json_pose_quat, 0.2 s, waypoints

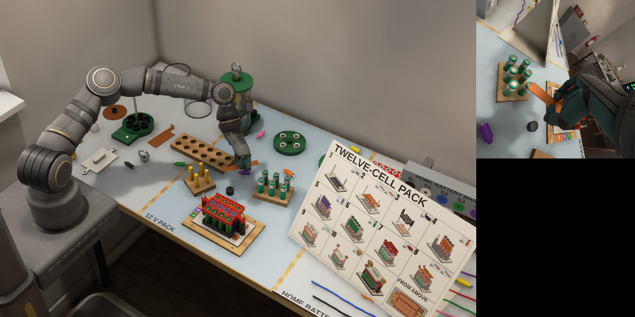R 463 -300 932, -1 0 -100, -54 -84 1, 7, tips 15 25 91, 15 51 92, 5 38 53. Base. Camera -459 -913 2029, 60 40 -69, 56 -83 0
{"arm": {"position": [0.463, -0.300, 0.932], "rotation": [0.003, 0.959, -0.282, -0.003], "gripper": 0.007, "thumb": [0.015, 0.025, 0.091], "index": [0.015, 0.051, 0.092], "middle": [0.005, 0.038, 0.053]}, "base": [0.000, 0.000, 0.000]}

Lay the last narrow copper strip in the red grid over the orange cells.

{"arm": {"position": [0.442, -0.304, 0.931], "rotation": [0.002, 0.921, -0.389, -0.003], "gripper": 0.000, "thumb": [0.015, 0.031, 0.088], "index": [0.016, 0.046, 0.089], "middle": [0.005, 0.038, 0.054]}}
